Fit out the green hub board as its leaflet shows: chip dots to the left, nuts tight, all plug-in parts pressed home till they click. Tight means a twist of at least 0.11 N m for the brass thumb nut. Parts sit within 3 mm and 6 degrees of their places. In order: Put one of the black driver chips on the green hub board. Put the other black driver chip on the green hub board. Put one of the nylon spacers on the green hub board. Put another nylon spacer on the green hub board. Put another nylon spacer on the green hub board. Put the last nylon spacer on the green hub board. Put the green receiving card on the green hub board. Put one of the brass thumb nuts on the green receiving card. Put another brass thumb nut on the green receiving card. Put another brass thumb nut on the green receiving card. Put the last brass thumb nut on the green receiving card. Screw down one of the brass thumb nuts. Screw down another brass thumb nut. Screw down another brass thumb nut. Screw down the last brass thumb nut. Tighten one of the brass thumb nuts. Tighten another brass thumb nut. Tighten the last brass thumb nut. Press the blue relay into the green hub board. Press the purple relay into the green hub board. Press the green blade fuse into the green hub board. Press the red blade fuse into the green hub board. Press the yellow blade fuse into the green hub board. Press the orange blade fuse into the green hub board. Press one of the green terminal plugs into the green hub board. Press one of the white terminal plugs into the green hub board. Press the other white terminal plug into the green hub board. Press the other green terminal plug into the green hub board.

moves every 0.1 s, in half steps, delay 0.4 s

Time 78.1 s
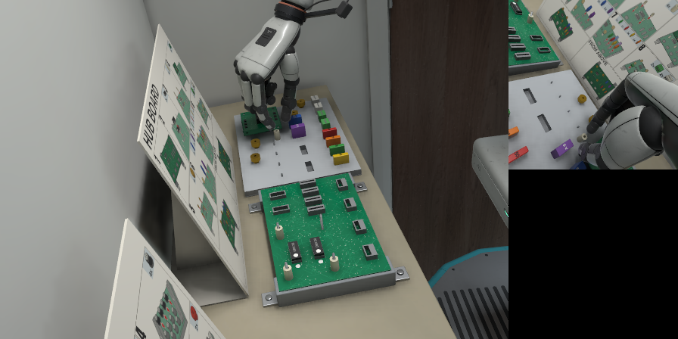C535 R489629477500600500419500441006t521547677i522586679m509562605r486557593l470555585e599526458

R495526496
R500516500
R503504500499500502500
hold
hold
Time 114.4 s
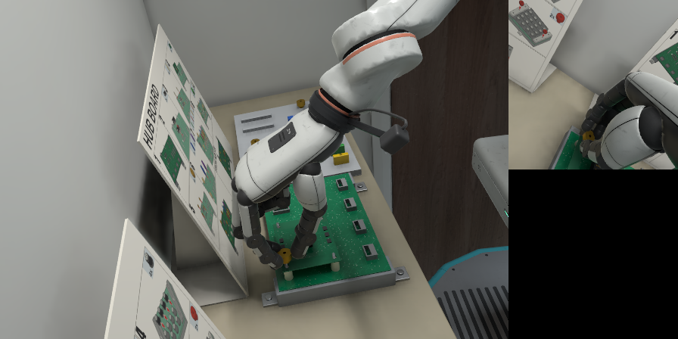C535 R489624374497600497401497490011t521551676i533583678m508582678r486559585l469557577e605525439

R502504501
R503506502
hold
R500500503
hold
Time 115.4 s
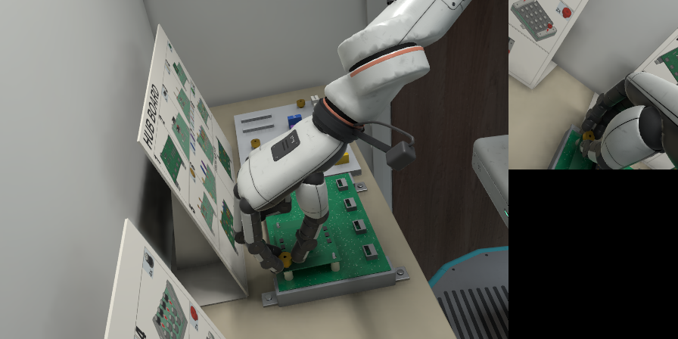C535 R489625374495600502401495489011t521551676i533583678m508582678r486559585l469557577e604525438

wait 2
Rt501501500i500499500
Rt501500500i500501500m500500501
Rt500499500m500501500
Rt500498500i500502500m500502500
Rt500497500i500503500m500503499
Rt500497500i500503500m500504500
Rt500494500i500505500m500506500r500500503l500500502
Ri500503500r500498504l501498504
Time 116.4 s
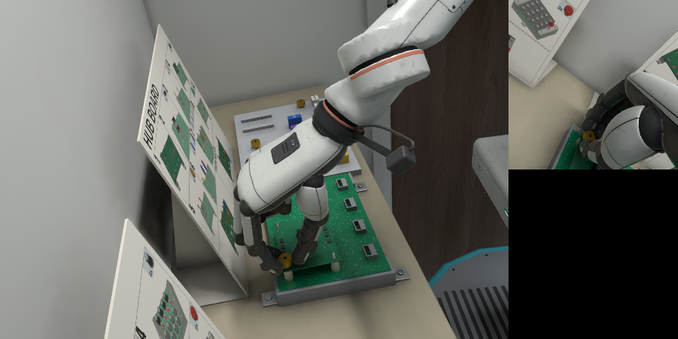C535 R489626374495600503401496489012t521550676i533584678m508583678r486559585l469557577e603525437

Rr500498506l501499506
Rl501498504
Rt501499500r500500503l500500503
Rr500500502
Rr500500502
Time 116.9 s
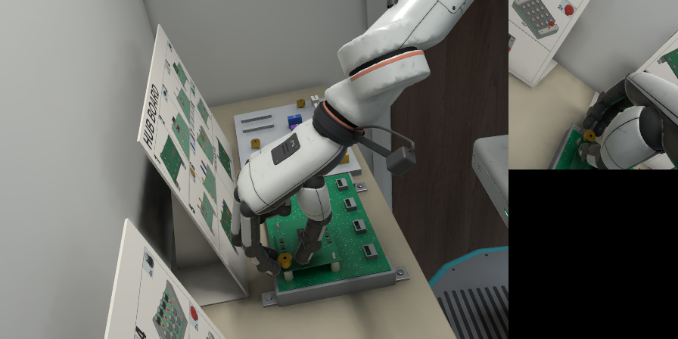C535 R489626374495600503401496489025t521544676i533590678m508590678r486558589l469556580e603525437

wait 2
R501482506500502500500
R500464516500504500500
R496460540498512499500
R491466569498520499500
R486478588498526499500
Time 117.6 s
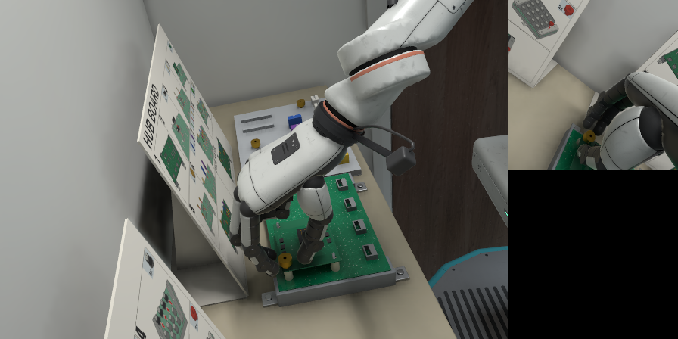C535 R489626374496600503401496490026t521543676i533590678m508590678r486557594l469556584e604525437

R485488598498530499500
R486500601500532497500
R484504603501532498500
R484508603501532498500
R486512604500532500500
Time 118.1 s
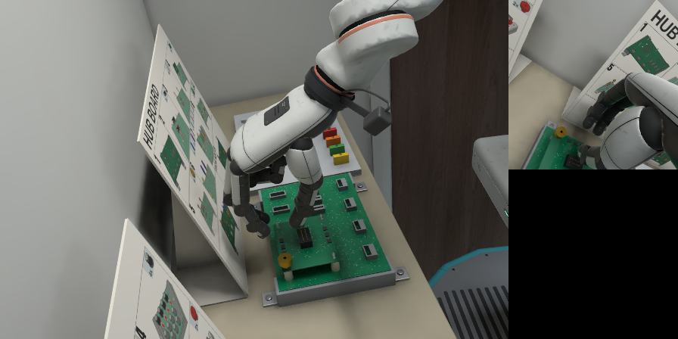C535 R487618390497600502400497506026t521543676i533590678m508590678r486557594l469556584e608524442

R486516601500532500500
R484516603501532498500
R486518601501532498500
R487520600501530498500
R487522592503528500500
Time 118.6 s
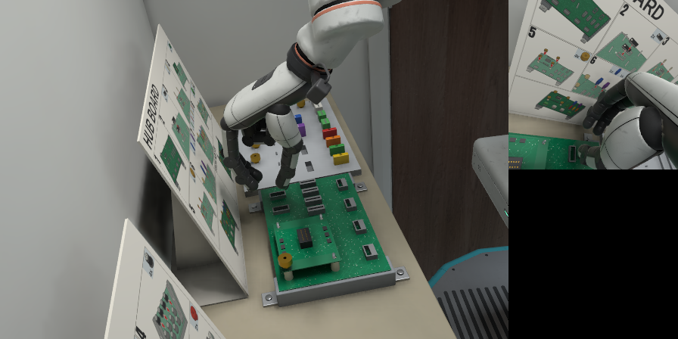C535 R483620417499600500407499535026t521543676i533590678m508590678r486557594l469556584e609524445

R487522584502526501500
R489522571502522501500
R493518556503518500500
R494516539503512500500
R497516523502508501500
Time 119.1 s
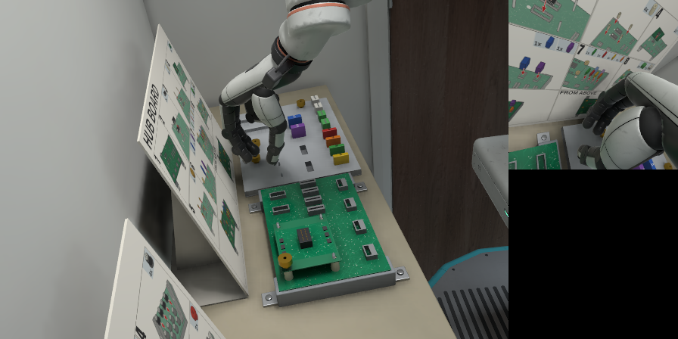C535 R480626443500600499420500560026t521543676i533590678m508590678r486557594l469556584e604525446

R500510513
hold
hold
hold
hold
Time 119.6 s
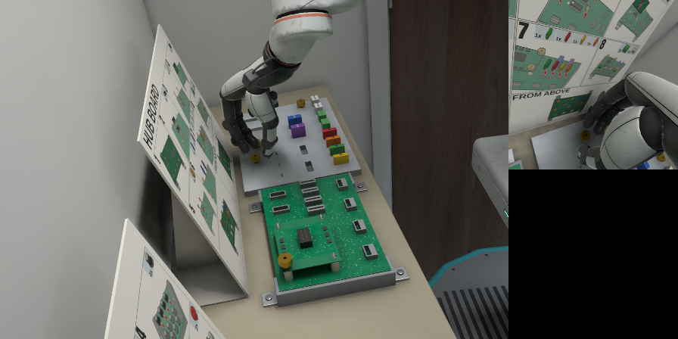C535 R478631454500600499428501570026t521543676i533590678m508590678r486557594l469556584e600525446

hold
R501498498
hold
hold
R502500501
hold
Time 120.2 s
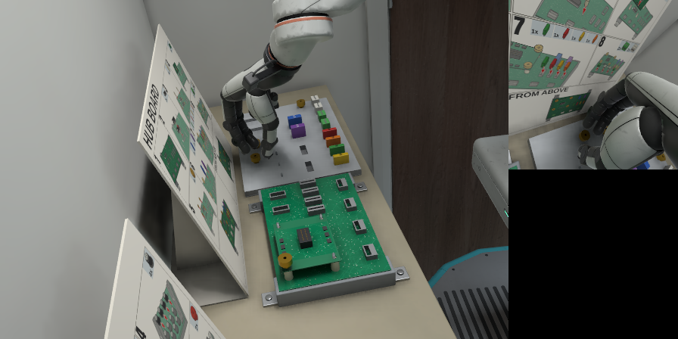C535 R478631454500600500428500569026t521543676i533590678m508590678r486557594l469556584e600525446

R500500503
R497508507
R490520512
R491524511
R498520506
R502510501
hold
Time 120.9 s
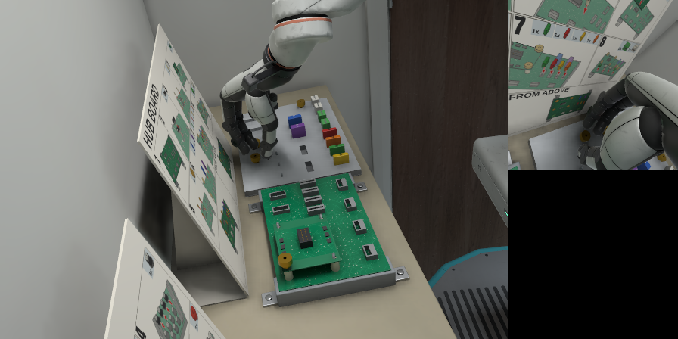C535 R477632455500600500428500569026t521543676i533590678m508590678r486557594l469556584e598526446

hold
hold
Rt500502500i500499500m501497500
Rt500504500i500496500m501495500
Rt500504500m500495500
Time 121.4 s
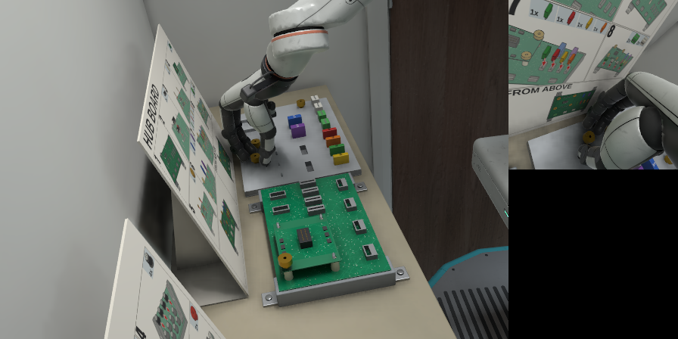C535 R476636456500600500428500569026t521543676i533590678m508590678r486557594l469556584e597526446

Rt500504500i500496500m500495500
Rt500504500i500496500m500495500
Ri500496500m500495500
Rt500501500i500496500m500498500
Rt500499500i500496500m500500499
Rt500502499i500501500m500498499
